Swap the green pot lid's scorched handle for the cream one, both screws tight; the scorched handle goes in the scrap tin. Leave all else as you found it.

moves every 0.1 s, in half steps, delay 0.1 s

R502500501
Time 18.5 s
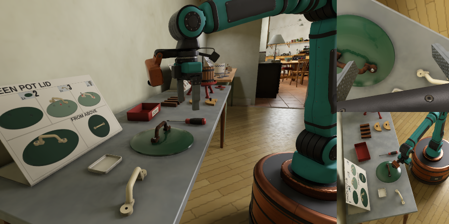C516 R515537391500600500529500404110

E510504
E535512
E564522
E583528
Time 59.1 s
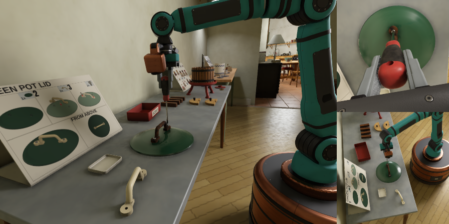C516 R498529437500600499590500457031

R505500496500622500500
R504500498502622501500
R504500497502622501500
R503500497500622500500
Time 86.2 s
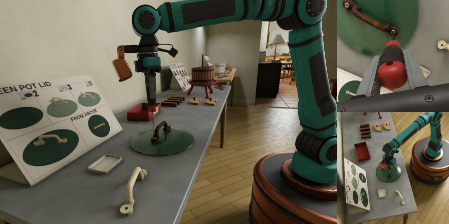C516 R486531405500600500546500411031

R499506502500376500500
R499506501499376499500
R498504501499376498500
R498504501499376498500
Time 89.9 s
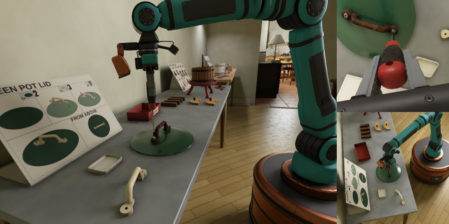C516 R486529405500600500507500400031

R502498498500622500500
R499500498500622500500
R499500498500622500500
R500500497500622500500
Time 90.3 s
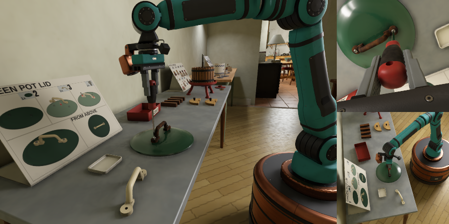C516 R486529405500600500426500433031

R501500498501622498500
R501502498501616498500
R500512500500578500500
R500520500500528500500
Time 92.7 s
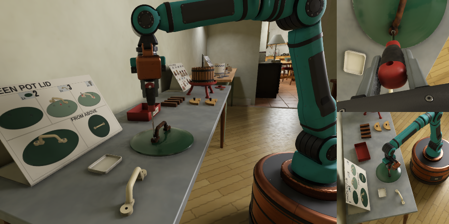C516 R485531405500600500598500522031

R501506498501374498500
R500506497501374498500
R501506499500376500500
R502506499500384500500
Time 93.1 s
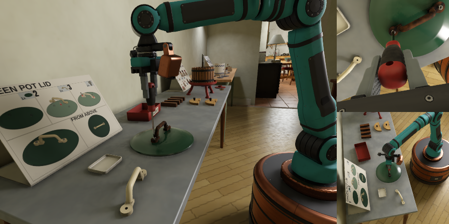C516 R485531405500600500551500586031

R502506499500420500500
hold
hold
hold
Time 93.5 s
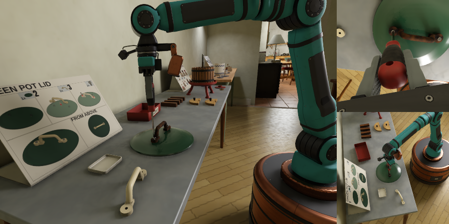C516 R485531405500600500499500600031

R502494500
R502486500500506500500
R502484502500544500500
R502490502500586500500
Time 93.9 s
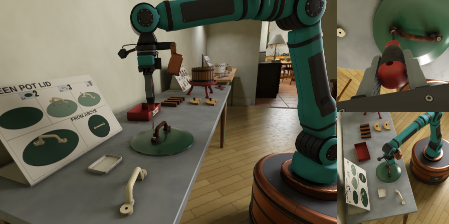C516 R485530405500600500502500600031

R502498504500614500500
R503500503500620500500
R504500503500622500500
R504500502498622501500
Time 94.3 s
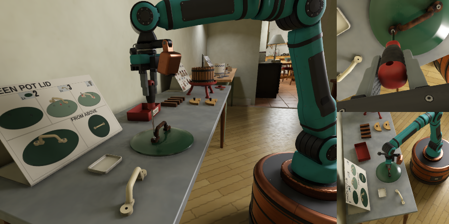C516 R485529405500600500575500566031

R503500503499622502500
R503500502499622502500
R504500501500622500500
R504500500500622500500
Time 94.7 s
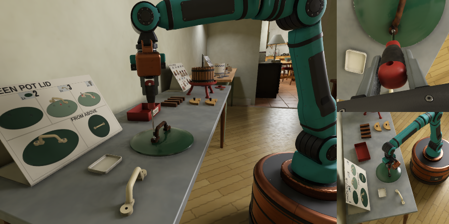C516 R485529406500600500600500501031

R504500500500622500500
R504500499500622500500
R506500499501622502500
R504500499501622502500
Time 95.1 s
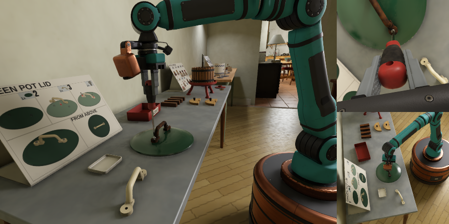C516 R486529405500600500563500422031

R504500498502622501500
R502500496500624500500
R503500497500624500500
R502500498500622500500
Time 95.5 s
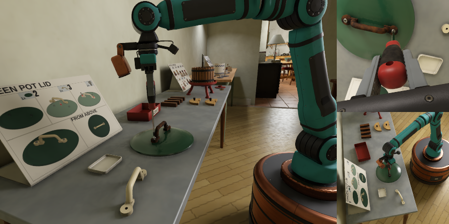C516 R486529405500600500497500400031

R502500498500622500500
R501500497500622500500
R501498497502622499500
R500500497501622499500
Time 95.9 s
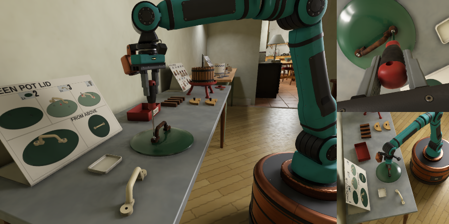C516 R486529405500600499425500433031

R498500499502622501500
R500502500502616501500
R500510500500578500500
R502520500500528500500
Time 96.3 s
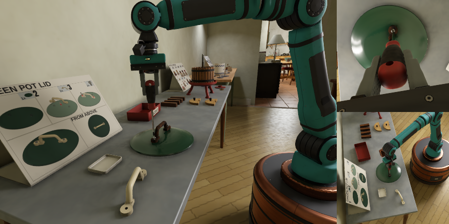C516 R485530404500600500400500509031

R502518500500464500500
R504508502500416500500
R504506502500388500500
R504506503500382500500
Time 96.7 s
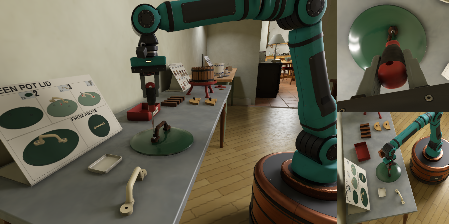C516 R486531404500600500405500468031

R504506501500380500500
R503506502500380500500
R503506503500378500500
R502506503500378500500
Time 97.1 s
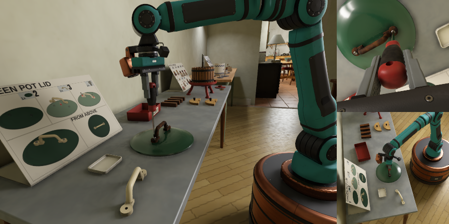C516 R486531405500600500446500416031

R502506504500380500500
R501506504500380500500
R500506504500380498500
R500506502500378498500
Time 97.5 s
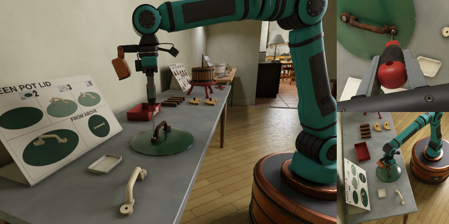C516 R486531405500600500522500402031

R501506503500380500500
R501506503500380500500
R500506503500380500500
R498506501500378497500
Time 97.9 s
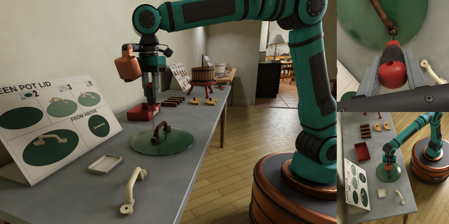C516 R486531405500600500584500446031

R498506501500378500500
R498506501500380500500
R500506500500380500500
R500506500500380500500
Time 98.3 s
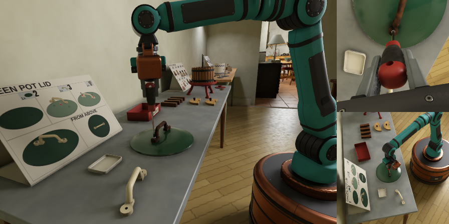C516 R485531405500600500598500522031

R499506497500380500500
R499506497500380500500
R500506497501378498500
R502506499500386500500
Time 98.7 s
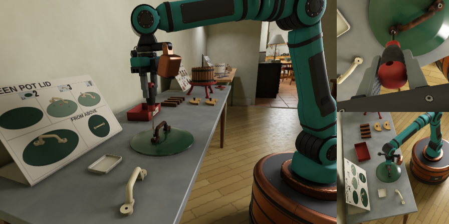C516 R485531405500600500554500584031

R502506499500422500500
hold
hold
hold
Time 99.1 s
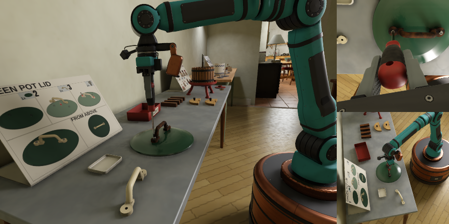C516 R485531405500600500513500599031

R502492500500498500504
R500474502500500498500
R498440512499514496500
R494420529497532492500
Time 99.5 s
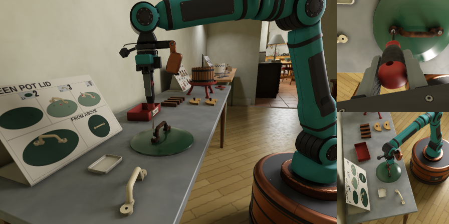C516 R485528405501600500514500599032

R489436558494560485500
R486472585491582477500
R492500606485596475500
R499508615482600478500
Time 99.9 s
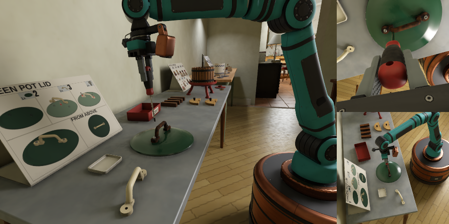C516 R482518417510599493553500585032

R513506618480598483500
R522510615478594485500
R535512611475592490500
R545512610476592495500
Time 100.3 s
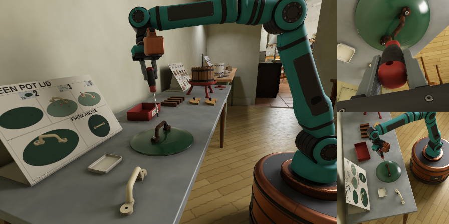C516 R484520439511595472593500536032

R557512603475592499500
R567514596475592503500
R579516585474594506500
R586518575475596510500
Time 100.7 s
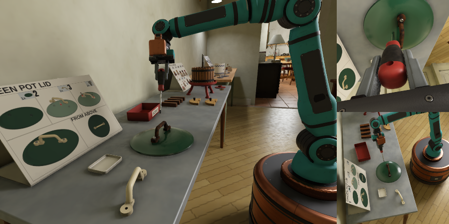C516 R495523458489589455597500476032

R591520558478598516500
R593522544481600519500
R590524527484600522500
R584526513488598524500
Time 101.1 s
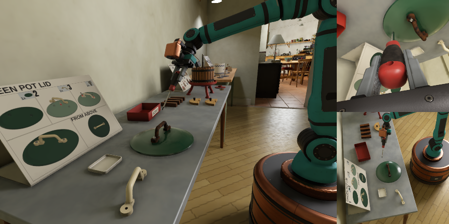C516 R511527469452579461562499422032

R564524498494584523500
R546520490498570519500
R533518487499558516500
R527516487501550516500
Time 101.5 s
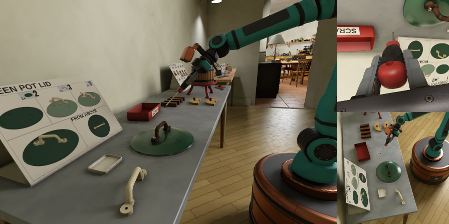C516 R522531469428569490513500401032

R517516485503540512500
R508516486502530510500
R503518488502526508500
R505518489503524508500
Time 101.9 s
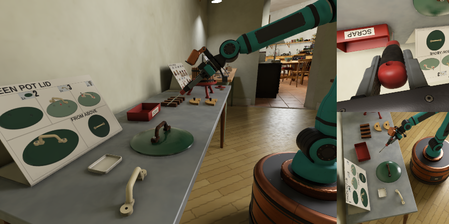C516 R525535467423563511486501401032

R505516489501522508500
R504516489501522508500
R504516491499522506500
R504530491502520506500
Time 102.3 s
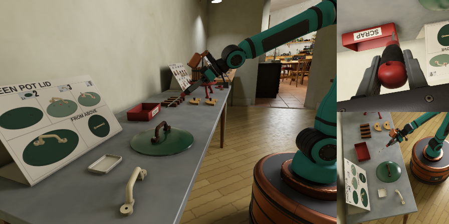C516 R526537465423560522473501404032

R503562495501514504500
R501586497501510504500
R499580498
R502558499
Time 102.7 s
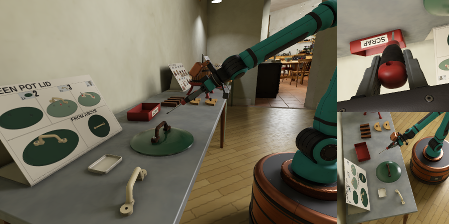C516 R526551464424558529464501407032

R504534499
R504524499
R507528497
R511538496
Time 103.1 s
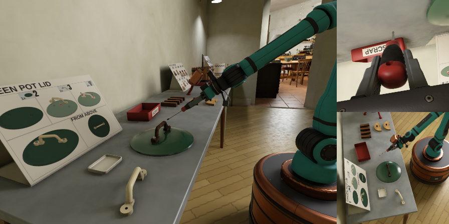C516 R526556464424558529464500407032

R517544494
R521550492
R521554494
R519562495
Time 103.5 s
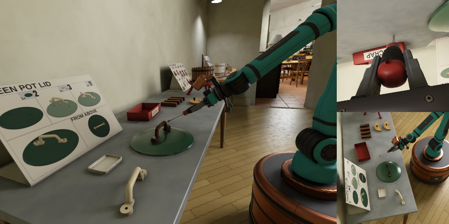C516 R530563462422554530464501407031

R518566495
R514566497
R510558498
R507548502
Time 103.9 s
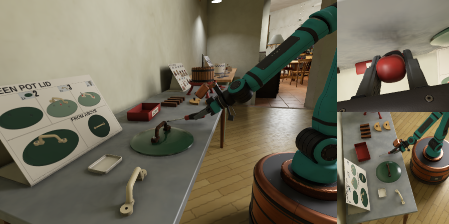C516 R532573461423556530464500407032

R504536500
R503524501
hold
hold
